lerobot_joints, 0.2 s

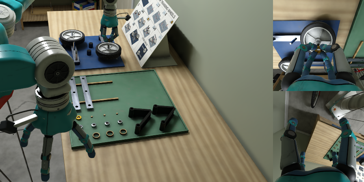R joints 134 57 -115 90 -46 83 130, 460 -210 1175, -1 0 -100, -7 100 0, 126, tips 0 -73 123, 72 0 123, 0 72 123, -72 0 123. L joints 68 107 -87 84 -70 73 -31, 341 662 966, -1 0 -100, 95 -32 0, 15, tips 0 14 123, 14 0 122, 0 -14 123, -15 0 123. Torso joints 443. Base. Camera 666 -617 1677, -10 79 -61, 98 19 9
{"right_j1.pos": 134.3, "right_j2.pos": 57.1, "right_j3.pos": -115.5, "right_j4.pos": 89.6, "right_j5.pos": -45.9, "right_j6.pos": 83.2, "right_j7.pos": 129.8, "right_grip.pos": 100, "right_thumb_x.pos": 0.0, "right_thumb_y.pos": -72.6, "right_thumb_z.pos": 123.2, "right_index_x.pos": 72.4, "right_index_y.pos": 0.0, "right_index_z.pos": 123.3, "right_middle_x.pos": 0.0, "right_middle_y.pos": 72.4, "right_middle_z.pos": 123.3, "right_ring_x.pos": -72.4, "right_ring_y.pos": 0.0, "right_ring_z.pos": 123.3, "left_j1.pos": 68.3, "left_j2.pos": 107.1, "left_j3.pos": -86.9, "left_j4.pos": 84.0, "left_j5.pos": -70.0, "left_j6.pos": 73.1, "left_j7.pos": -30.5, "left_grip.pos": 12, "left_thumb_x.pos": 0.0, "left_thumb_y.pos": 14.5, "left_thumb_z.pos": 122.5, "left_index_x.pos": 13.7, "left_index_y.pos": 0.0, "left_index_z.pos": 122.2, "left_middle_x.pos": 0.0, "left_middle_y.pos": -14.3, "left_middle_z.pos": 122.7, "left_ring_x.pos": -15.2, "left_ring_y.pos": 0.0, "left_ring_z.pos": 122.6, "t1.pos": 443.2, "forward.pos": 0.0, "left.pos": 0.0, "turn_left.pos": 0.0}

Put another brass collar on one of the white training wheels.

{"right_j1.pos": 134.3, "right_j2.pos": 57.1, "right_j3.pos": -115.5, "right_j4.pos": 89.6, "right_j5.pos": -46.0, "right_j6.pos": 83.2, "right_j7.pos": 129.8, "right_grip.pos": 100, "right_thumb_x.pos": 0.0, "right_thumb_y.pos": -72.5, "right_thumb_z.pos": 123.2, "right_index_x.pos": 72.3, "right_index_y.pos": 0.0, "right_index_z.pos": 123.3, "right_middle_x.pos": 0.0, "right_middle_y.pos": 72.3, "right_middle_z.pos": 123.3, "right_ring_x.pos": -72.3, "right_ring_y.pos": 0.0, "right_ring_z.pos": 123.3, "left_j1.pos": 67.4, "left_j2.pos": 106.7, "left_j3.pos": -87.4, "left_j4.pos": 83.6, "left_j5.pos": -69.9, "left_j6.pos": 71.7, "left_j7.pos": -30.9, "left_grip.pos": 1, "left_thumb_x.pos": 0.0, "left_thumb_y.pos": 4.7, "left_thumb_z.pos": 117.6, "left_index_x.pos": 1.6, "left_index_y.pos": 1.0, "left_index_z.pos": 116.2, "left_middle_x.pos": -1.0, "left_middle_y.pos": -1.1, "left_middle_z.pos": 116.3, "left_ring_x.pos": -1.2, "left_ring_y.pos": 1.0, "left_ring_z.pos": 114.6, "t1.pos": 443.2, "forward.pos": 0.0, "left.pos": 0.1, "turn_left.pos": 0.0}
